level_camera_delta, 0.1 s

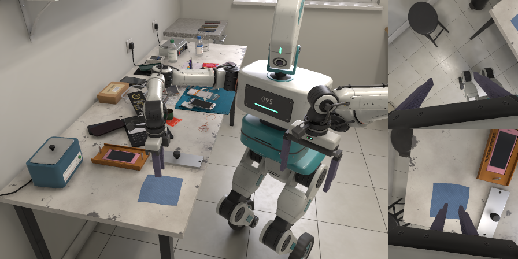R -137 772 915, 0 100 1, 16 -1 99, 34. L 324 644 730, 0 100 0, -73 0 68, 128. Base. Camera 854, -1 54 84, 100 1 0

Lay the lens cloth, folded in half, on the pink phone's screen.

R502522485500499501500 L500500500500500500500 B500500500
